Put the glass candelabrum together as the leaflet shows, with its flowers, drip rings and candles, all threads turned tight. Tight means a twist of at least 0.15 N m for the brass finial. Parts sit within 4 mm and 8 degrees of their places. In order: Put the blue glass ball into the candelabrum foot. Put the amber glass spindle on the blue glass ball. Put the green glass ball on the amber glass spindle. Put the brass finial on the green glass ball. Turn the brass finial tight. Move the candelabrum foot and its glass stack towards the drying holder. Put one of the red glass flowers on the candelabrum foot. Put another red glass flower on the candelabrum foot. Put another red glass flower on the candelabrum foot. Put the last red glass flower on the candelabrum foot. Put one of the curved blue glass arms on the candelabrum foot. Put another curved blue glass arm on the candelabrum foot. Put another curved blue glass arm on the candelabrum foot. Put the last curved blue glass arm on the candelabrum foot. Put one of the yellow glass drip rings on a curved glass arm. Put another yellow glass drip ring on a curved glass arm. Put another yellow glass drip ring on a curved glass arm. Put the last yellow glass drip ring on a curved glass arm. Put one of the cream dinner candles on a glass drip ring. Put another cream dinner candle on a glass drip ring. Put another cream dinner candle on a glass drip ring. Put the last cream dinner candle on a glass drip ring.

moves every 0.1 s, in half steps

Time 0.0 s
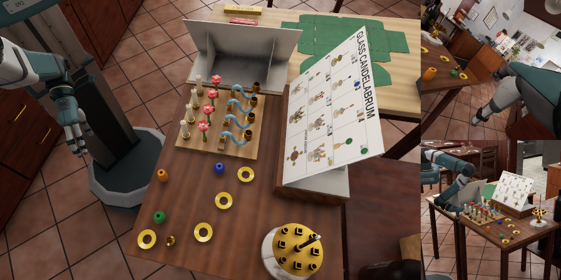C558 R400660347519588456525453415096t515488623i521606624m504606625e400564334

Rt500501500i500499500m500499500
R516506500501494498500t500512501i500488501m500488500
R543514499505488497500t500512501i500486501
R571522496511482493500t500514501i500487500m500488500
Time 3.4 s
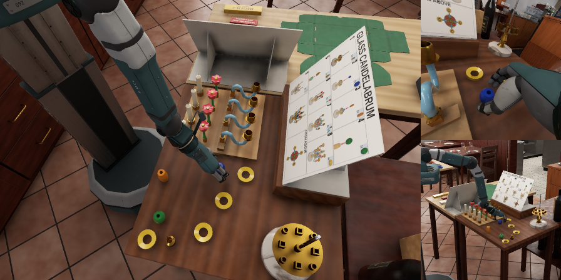C558 R499697341537591520547500412054t515512624i521582625m504582625e442564368

R498524499
hold
R500502500
R500500500t500506500i500495500m500495500
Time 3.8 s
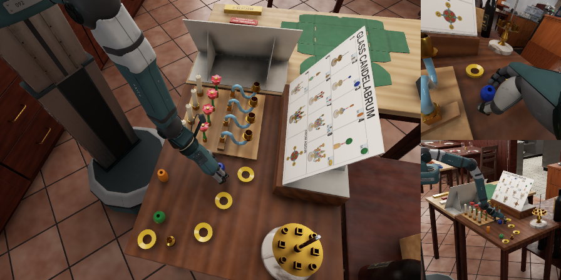C558 R499699341537591520547500412054t515513624i521581625m504582625e442568368

hold
Ri500495500m500495500
Rt500504500i500495500m500495500
Rt500503500i500495500m500495500
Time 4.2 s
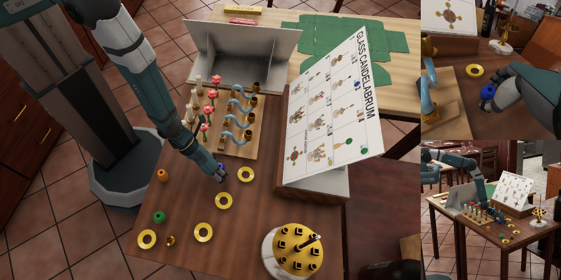C558 R499699341537591520547500412040t515519624i521574625m504574625e442568368

Rt500503500i500496500m500495500
Rt500504500i500496500m500495500
Rt500504500i500496500m500495500
Rt500499500i500496500m500499500
Rt500503499i500499499m500498499
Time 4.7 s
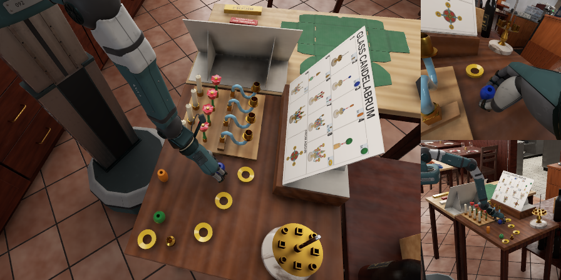C558 R499699341537591520547500412035t515520625i521569625m504570626e442568368

Rt501510498i500496499m500497499
Rt501517496i500493498m500495498
R500496500i500491498
R500478500t501515497m500494498
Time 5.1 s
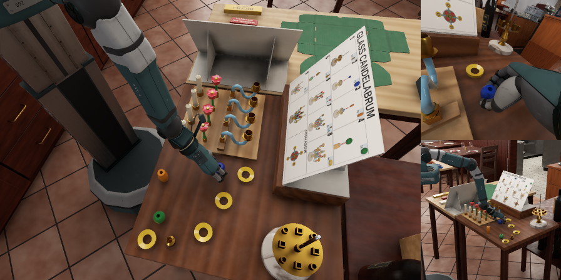C558 R499698341537591520547500412032t515523624i522570625m504570625e442568368

R500460500
R500452500
R500454500
R500464500
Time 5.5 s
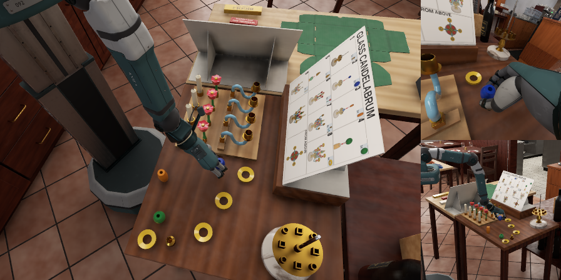C558 R498688341538591520547500412032t515523624i522570625m504570625e443558367

R500476500
R502488501
hold
hold
hold
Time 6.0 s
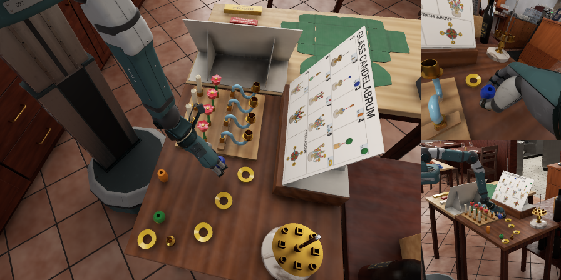C558 R499686341537591520547500412032t515523624i522570625m504570625e444555367

hold
R483482483500504500500
R464464465500510500500
R450450451501514498500
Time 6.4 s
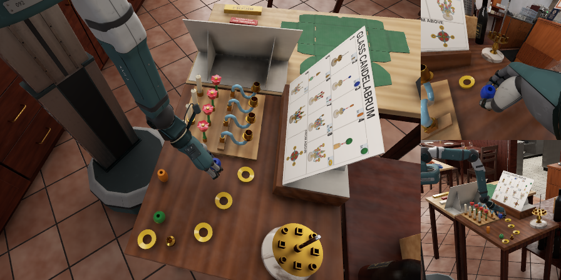C558 R494681336539591518543500409032t515523624i522570625m504570625e442551364

R439442442501518498500
R436436439503520500500
R434436438502520501500
R433436437500520500500
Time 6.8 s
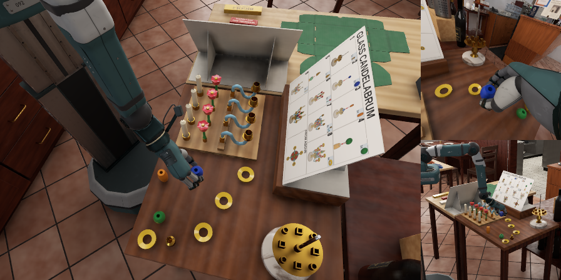C558 R480668323541590513529501404032t515523624i522570625m504570625e436537356

R433436437500520500500
R434434438500520500500
R435434441500520500500
R436436442502518501500
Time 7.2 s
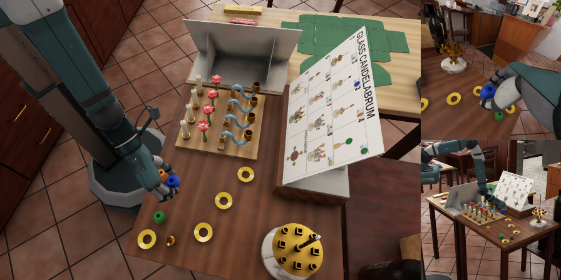C558 R466654310544590507515501401032t515523624i522570625m504570625e426523349

R441442446502516501500
R452454458500512500500
R467468470500508500500
R481484485500504500500
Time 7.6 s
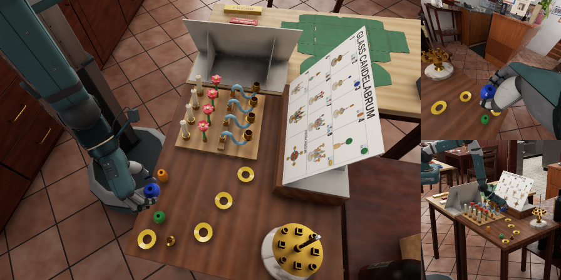C558 R458645302544590504506501400032t515523624i522570625m504570625e417514347

hold
hold
R498500499500500500500
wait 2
B501500497
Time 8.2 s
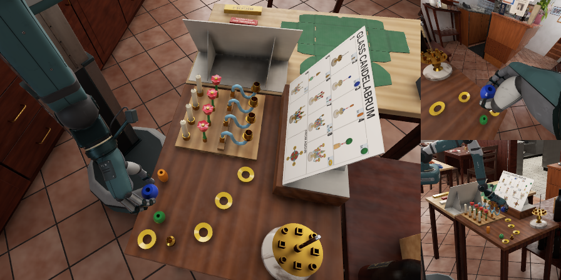C558 R457645302544590504506501400032t515523624i522570625m504570625e417513347

B503500489
B507500476
B511500463
R500500497 B514499451
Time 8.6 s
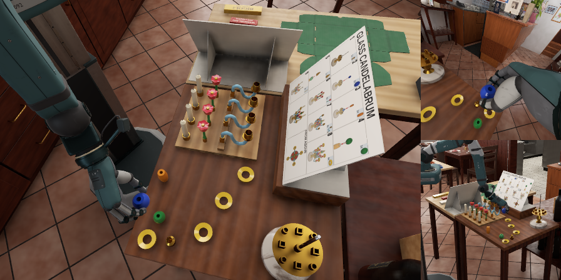C558 R451644294544590501500501400032t515523624i522570625m504570625e414513342

R500500497 B517499442
B520499435
B521499430
B522498424
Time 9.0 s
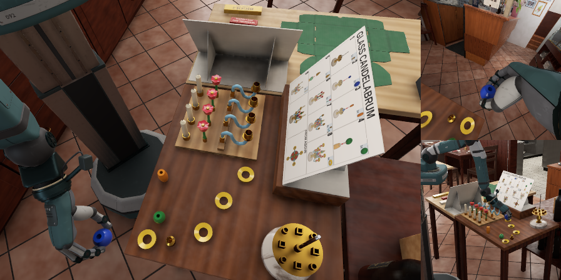C558 R431644274543590492481501402032t515523624i522570625m504570625e403513327

R498500499 B523498422
Ri499490498m501493498 B522498425
B521498429
R499498502 B520499433
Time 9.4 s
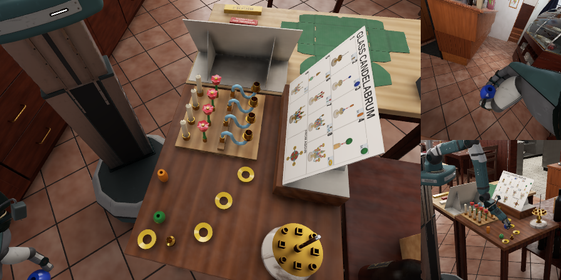C558 R402645254540590483459501409032t515522624i521569625m504569625e387513313

B519499440
B516499447
B512499457
R500498503 B508499470
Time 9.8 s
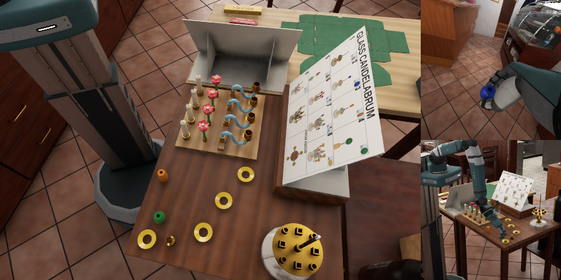C558 R380645245537590477445501417032t515522624i521569625m504569625e375513306

R502498504 B505500483
R503498503 B502500496
B502500506
B504500516
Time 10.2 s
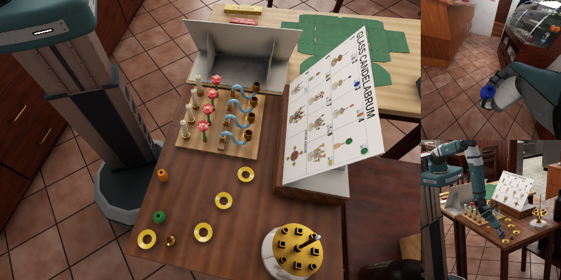C558 R377644244537590476443501418032t515522624i521569625m504569625e373513304

B506500525
R501500498 B508500534
R503500500 B510500541
B512500549
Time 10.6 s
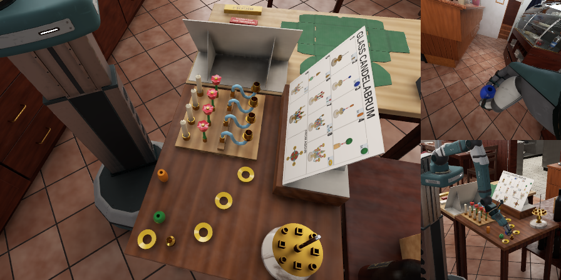C558 R392644241539590479451501413032t515522624i521569625m504569625e383513301

B514500557
R501500498 B516501564
B518501569
B519501573
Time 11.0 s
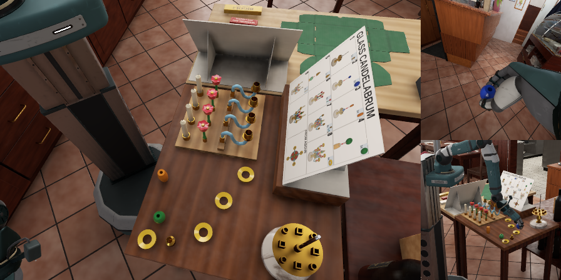C558 R423645241542590487468501405032t515522624i521569625m504569625e403513298

B520501578
B520501582
B521501584
B521502585
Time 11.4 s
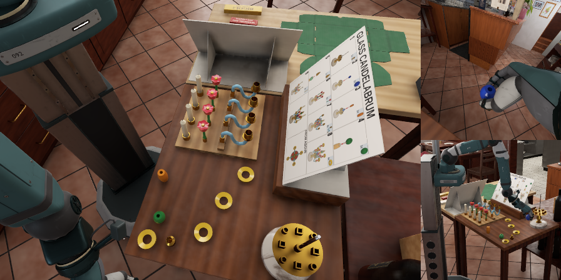C558 R461645248544590497491501400032t515522624i521569625m504569625e428513299

R502500501 B522502586
B521502583
B520502580
R499498502 B520501578
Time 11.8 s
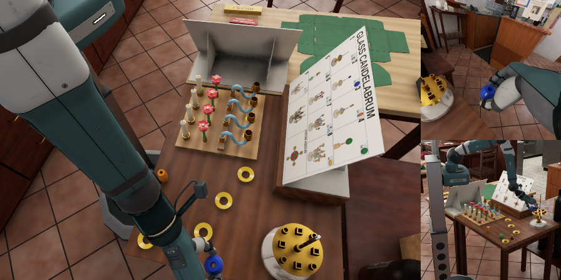C558 R499645265543590508516501401032t515522624i521569625m504569625e454513306

B519501574
B518501570
B516501564
B514501557
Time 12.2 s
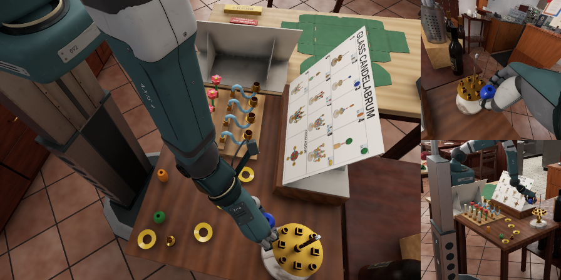C558 R526645286541590517536501407032t515522624i521569625m504569625e474513317

R498498499 B513501549
B511501541
B509501533
B506500524
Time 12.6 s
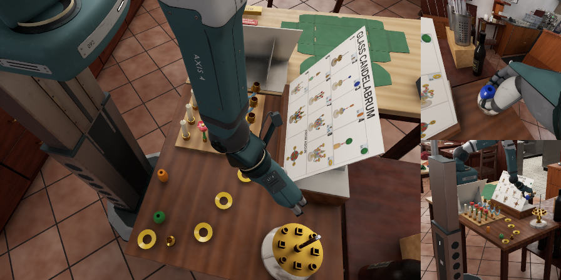C558 R541645302538590522547501412032t515522624i521569625m504569625e485513326

R497498500 B504500515
R497500497
hold
hold
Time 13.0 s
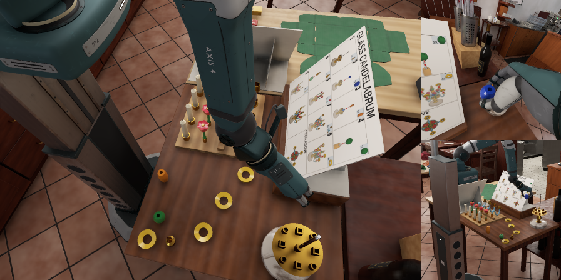C558 R543645305538590523550501413032t515522624i521569625m504569625e487513328

hold
hold
R498478483500504500500
R499456463500506500500
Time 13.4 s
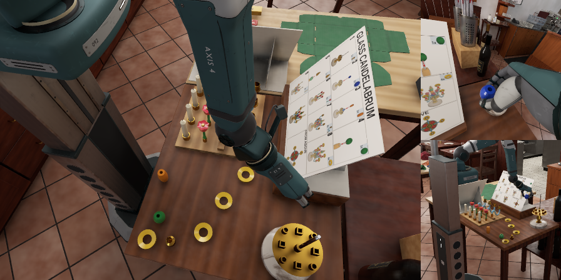C558 R543643304538590522549501413032t515522624i521569625m504569625e486512327

R501440446500508500500
R502436432500510500500
R507440420500512500500
R508448415500512500500
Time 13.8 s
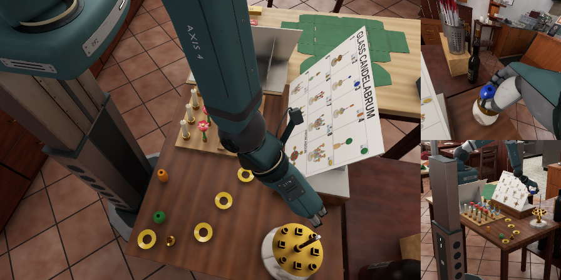C558 R544630290540590519542501409032t515522624i521569625m504569625e480504325

R508464421500512500500
R508480431500510500500
R507498451
R503508471
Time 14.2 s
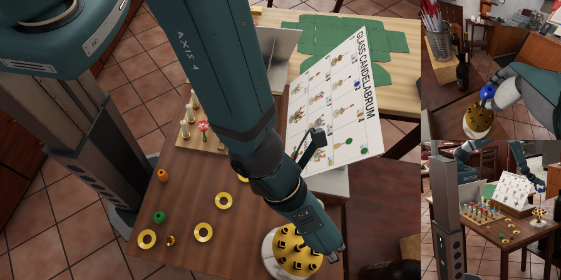C558 R546625276541590517536501407032t515522624i521569625m504569625e477504321

R499508486498502499500
hold
hold
hold
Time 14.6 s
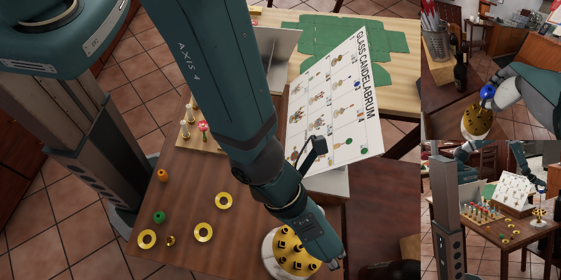C558 R546627274541590516535501406032t515522624i521569625m504569625e477505320

hold
R501506498
R501512498500500503500
R501516498
R500522500
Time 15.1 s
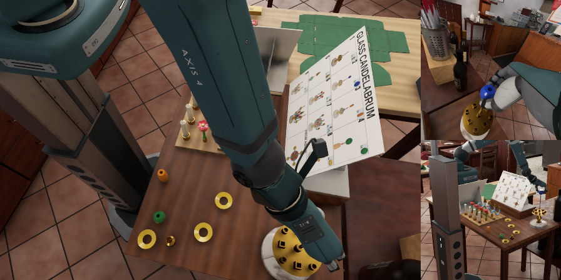C558 R546629274540590516535501406032t515522624i521569625m504569625e477507319

R499536502500500500500
R500548500
R500554500
R500556500
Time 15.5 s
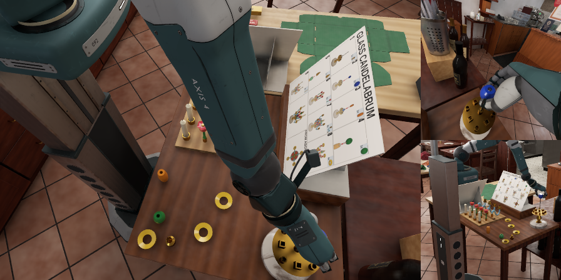C558 R547638274540590517535501406032t515522624i521569625m504569625e480514317

R499556502
R500556500
R500556500
R498556499
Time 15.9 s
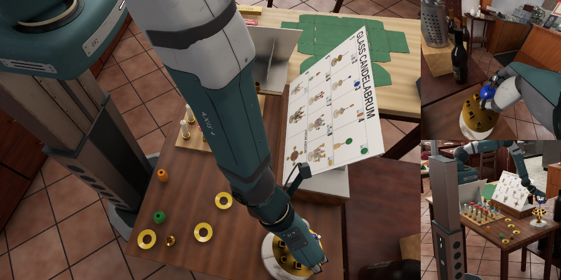C558 R547651274540590517535501407032t515522624i521569625m504569625e483525315

R498554499
R500550500
R500536500
R500522500t501512498i499493498m500496499
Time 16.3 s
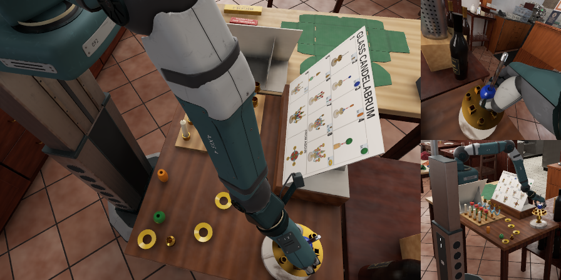C558 R547661274540590517535501406032t515522624i521569625m504569625e484535314

R497510500t501504500i500498500m500499500
Rt500499500i500501500m500501500
R500502500t500497500i500503500m500503500
R500502500t500495500i500505500m500505500
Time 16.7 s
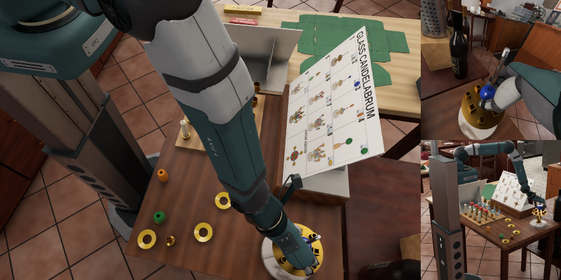C558 R546662274540590516535501406036t515520624i521571625m504571625e484536314

Rt500493500i500509500m500508500
R498500499t500496500i500506500
Rt500499500m500503500
hold
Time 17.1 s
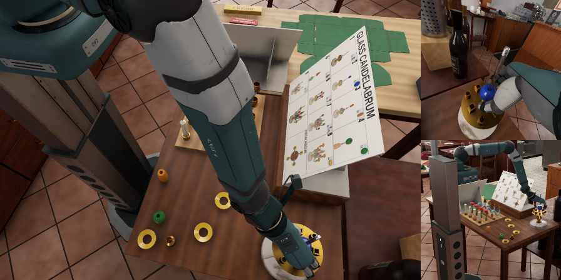C558 R546663274540590516535501406048t515515624i521578625m504578625e484536314

hold
R498476499t500501500i500499500m500499500
R489456494499498504500
R460462485496490517500
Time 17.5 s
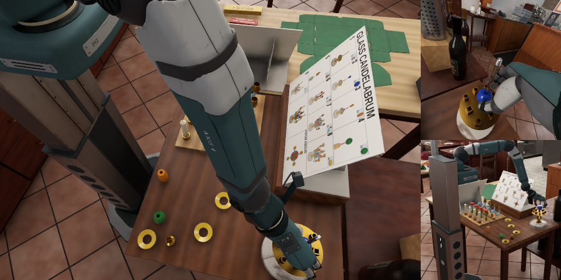C558 R544657273537591516537501407047t515516624i521577625m504578625e483531314

R430480481493480531500
R413496486491468542500
R406504495493458546500
R408510504495452547500
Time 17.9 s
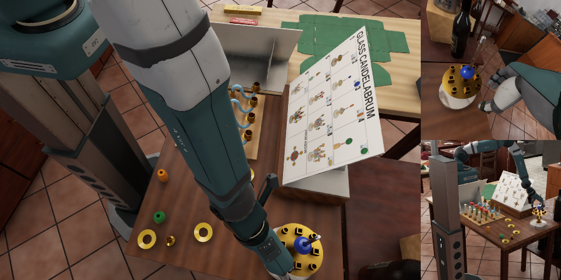C558 R524657271504599515557510419046t515516624i521577625m504577625e477523310

R412514513497446547500
R419516519501442545500
R427516525505440541500
R433516530508438538500
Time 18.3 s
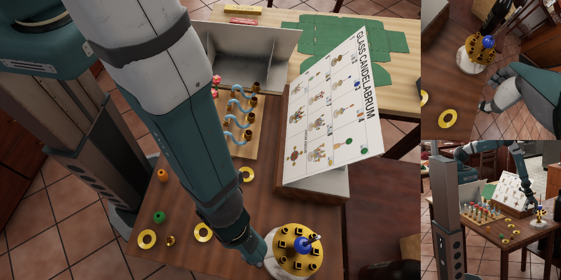C558 R506660275467594509580533449046t515516624i521577625m504577625e474520308

R436516533510438535500
R441518537513436531500
R444518539515434528500
R446518541517434527500
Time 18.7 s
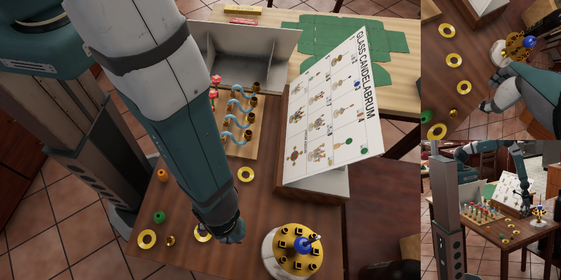C558 R492663283445584496584554494046t515516624i521577625m504577625e474521307

R446518543519434524500
R449516546522434521500
R451516547524436518500
R451516550526436516500
